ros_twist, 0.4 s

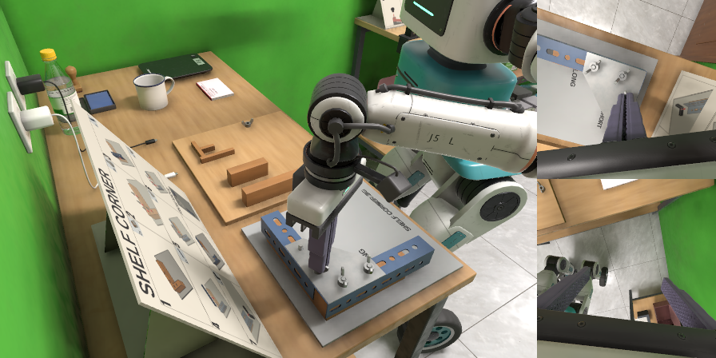R 350 -380 296, 0 0 -100, 0 -100 0, 128. L 453 461 84, 0 0 -100, 65 76 0, 3. Base. Camera 570 831 548, -8 -77 -63, -99 11 0

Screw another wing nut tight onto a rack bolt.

right_twist: {linear: {x: 0.000, y: 0.000, z: 0.000}, angular: {x: 0.00, y: 0.00, z: 0.00}}
right_gripper: {position: 0.128}
left_twist: {linear: {x: 0.000, y: 0.000, z: 0.000}, angular: {x: 0.00, y: 0.00, z: -2.22}}
left_gripper: {position: 0.000}
cmd_vel: {linear: {x: 0.000, y: 0.000}, angular: {z: 0.000}}
